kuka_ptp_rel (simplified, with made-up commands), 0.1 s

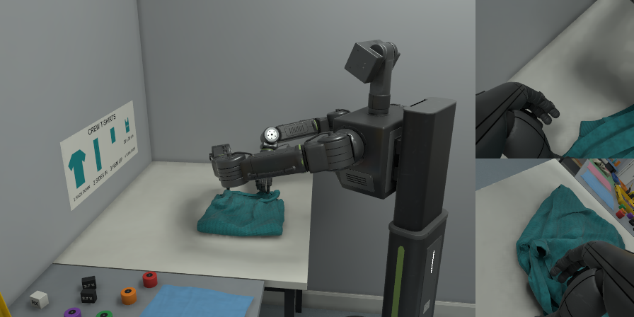R joints 77 20 -89 79 110 -68 -68, 484 15 43, 2 -4 -100, -47 88 -5, 51, tips 12 8 104, 18 71 105, 3 71 105, -10 71 102, -23 73 92. L joints 74 36 -86 78 85 -42 -9, 619 102 44, 3 -4 -100, -65 76 -5, 50, tips 12 -8 104, 17 -71 106, 3 -71 105, -10 -71 102, -23 -73 92. Torso joints 653. Base. Camera -593 1302 775, 65 -68 -34, -73 -69 -3

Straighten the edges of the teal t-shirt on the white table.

R: PTP_REL {A1 0.38, A2 1.11, A3 1.02, A4 1.38, A5 0.80, A6 -0.01, A7 1.39}
R: GRIP(50.9)
L: PTP_REL {A1 0.78, A2 1.26, A3 0.23, A4 1.67, A5 -1.42, A6 -0.17, A7 2.85}
L: GRIP(49.9)
